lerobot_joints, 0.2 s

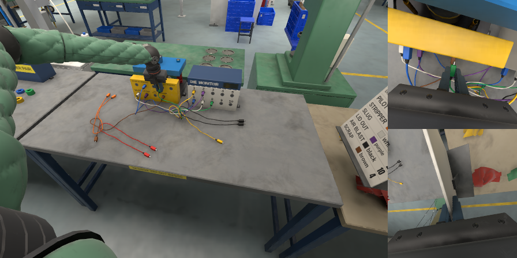R joints 107 66 -98 95 -72 92 22, 775 -478 379, -3 20 -98, 13 -97 -20, 4. L joints 100 55 -120 86 90 -59 39, 892 493 116, 21 3 -98, 14 -99 0, 12. Torso joints 769. Base. Head 19 45. Camera 143 26 670, 67 24 -71, 33 -94 0
{"right_j1.pos": 107.1, "right_j2.pos": 66.1, "right_j3.pos": -98.3, "right_j4.pos": 94.5, "right_j5.pos": -71.8, "right_j6.pos": 92.1, "right_j7.pos": 21.6, "right_grip.pos": 4, "left_j1.pos": 100.4, "left_j2.pos": 55.4, "left_j3.pos": -120.0, "left_j4.pos": 85.6, "left_j5.pos": 89.7, "left_j6.pos": -58.6, "left_j7.pos": 38.6, "left_grip.pos": 11, "t1.pos": 768.6, "forward.pos": 0.0, "left.pos": 0.0, "turn_left.pos": 0.0, "pan.pos": 19.5, "tilt.pos": 44.5}

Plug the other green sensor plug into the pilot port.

{"right_j1.pos": 107.2, "right_j2.pos": 66.1, "right_j3.pos": -98.1, "right_j4.pos": 94.4, "right_j5.pos": -71.5, "right_j6.pos": 92.2, "right_j7.pos": 21.5, "right_grip.pos": 0, "left_j1.pos": 100.4, "left_j2.pos": 55.3, "left_j3.pos": -119.9, "left_j4.pos": 85.4, "left_j5.pos": 89.7, "left_j6.pos": -58.6, "left_j7.pos": 38.6, "left_grip.pos": 2, "t1.pos": 768.9, "forward.pos": 0.0, "left.pos": 0.0, "turn_left.pos": 0.0, "pan.pos": 19.4, "tilt.pos": 44.5}
